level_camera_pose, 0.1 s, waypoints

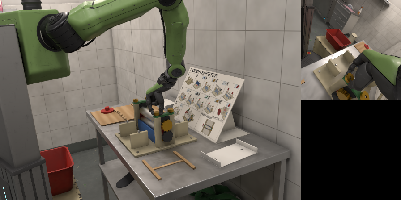R 0 363 1056, 1 100 2, -70 0 71, 6, tips 5 30 124, 22 59 126, 7 44 71, -10 41 63. Base. Camera 533, -2 28 96, 100 6 0
R500591514501600502430500571006t500500500i500500500m500500500r500500500 B500500500

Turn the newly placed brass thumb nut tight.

R500591514500600502430499571001t512506498i495494497m500500499
